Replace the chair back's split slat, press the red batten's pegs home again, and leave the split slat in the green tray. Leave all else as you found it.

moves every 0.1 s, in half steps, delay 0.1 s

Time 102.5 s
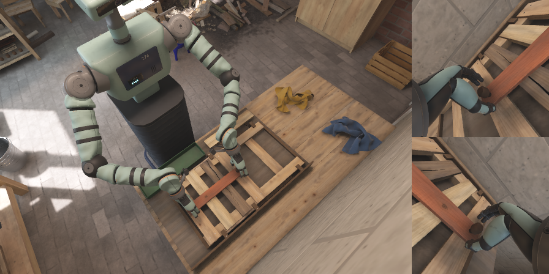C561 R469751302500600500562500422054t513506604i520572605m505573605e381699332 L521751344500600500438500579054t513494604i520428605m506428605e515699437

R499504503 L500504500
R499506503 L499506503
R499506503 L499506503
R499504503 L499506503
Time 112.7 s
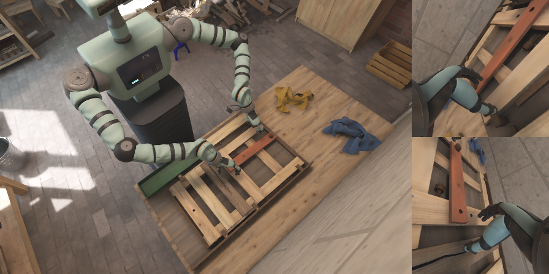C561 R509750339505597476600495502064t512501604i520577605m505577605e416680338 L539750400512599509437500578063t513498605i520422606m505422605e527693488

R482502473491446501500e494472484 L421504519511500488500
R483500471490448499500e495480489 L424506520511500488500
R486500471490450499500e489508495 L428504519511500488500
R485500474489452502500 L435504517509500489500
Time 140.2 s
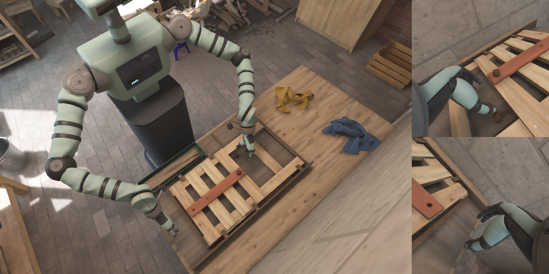C561 R450742284500600500562500422056t512505605i520574606m506574605e367674321 L527747362462591483444492583033t513493604i513433605m505463562e528692462

L499518520496502512500i500505500
L497518521497502509500t500497500
L496518519497502509500t500498500
L497516517496502512500i500502500
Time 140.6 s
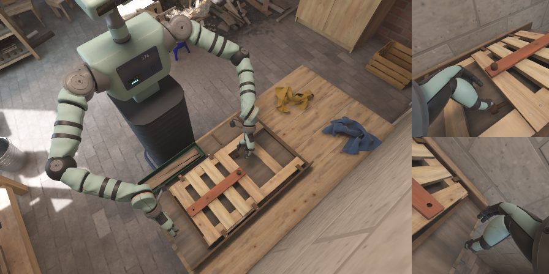C561 R450742284500600500562500422056t512505605i520574606m506574605e367674321 L527752366455587481446490584022t513485605i513437605m505463562e527694466

L497514517495502511500t501494499i501507499m500500499
L497512514496500508500t500499500i500501500m501500500
L498510511497500507500m500500501
L498506511499502506500t499501500m500500501
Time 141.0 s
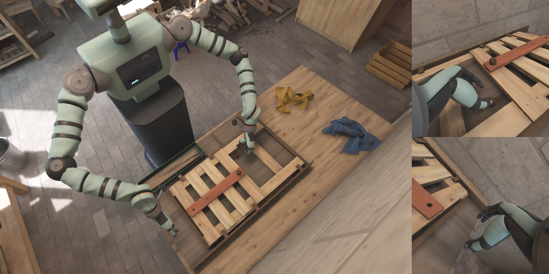C561 R450742284500600500562500422056t512505605i520574606m506574605e367674321 L526755368449583479447489584019t513483604i513440605m505464562e526696468

L498504508
hold
hold
hold
L492508496499500503500
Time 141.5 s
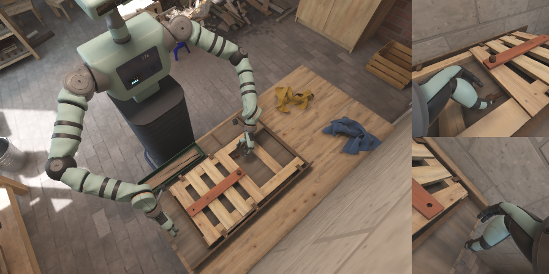C561 R450742284500600500562500422056t512505605i520574606m506574605e367674321 L526756369447582479448488585019t512483604i513439605m505464563e526697469

L487520492
L487524492
L487522492
L492518496
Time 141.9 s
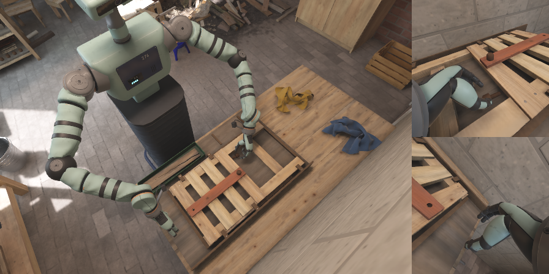C561 R450742284500600500562500422056t512505605i520574606m506574605e367674321 L524761367446582479448488585019t512483604i513439605m505464563e524700466

L497510499
L500504500
L500502500
L501500497
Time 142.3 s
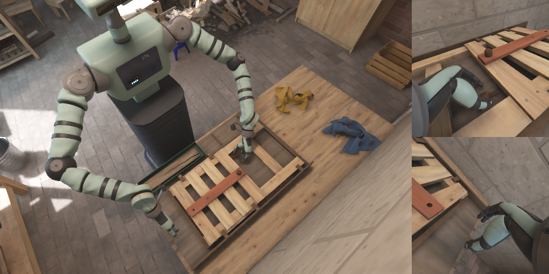C561 R450742284500600500562500422056t512505605i520574606m506574605e367674321 L523763366446582479448488585019t512483604i513439605m505464563e523701465

L502498496
L504496495
L502498496
L500500500
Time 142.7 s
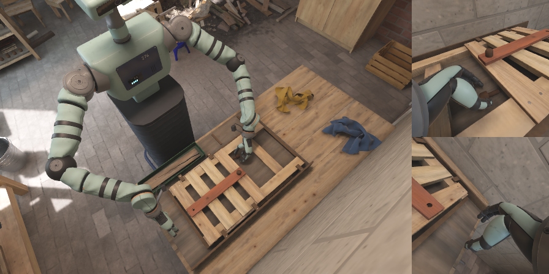C561 R450742284500600500562500422056t512505605i520574606m506574605e367674321 L524764365446582479448488585019t512483604i513439605m505464563e523702463

L498502504
L496504505
L496504505
L498502504
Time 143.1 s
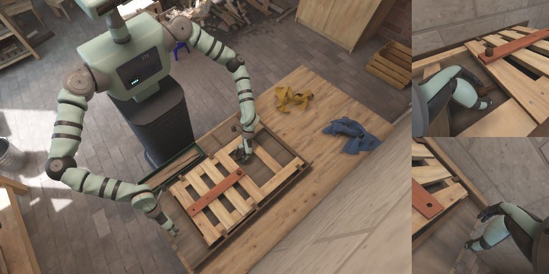C561 R450742284500600500562500422056t512505605i520574606m506574605e367674321 L524765366446582479448488585019t512483604i513439605m505464563e522702463

hold
hold
L502496499493500500500
L504496499488500501500
